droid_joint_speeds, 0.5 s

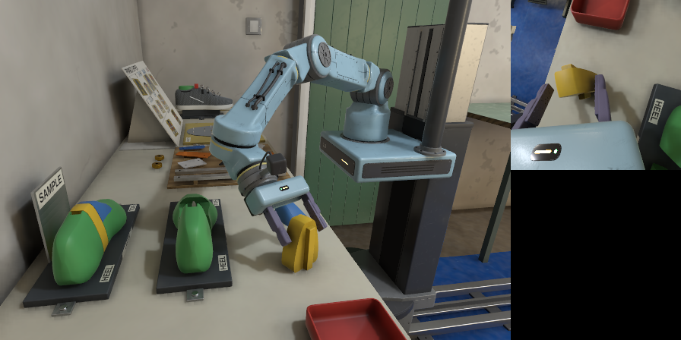R joints -37 72 18 49 -123 -62 -81, 499 615 878, -33 69 -65, 90 44 1, 68. Torso joints 517. Camera 622 1050 1162, -15 -92 -36, -99 16 1

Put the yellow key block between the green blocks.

[0.00, 0.01, 0.00, -0.01, 0.00, 0.00, 0.00, 0.61, 0.000]
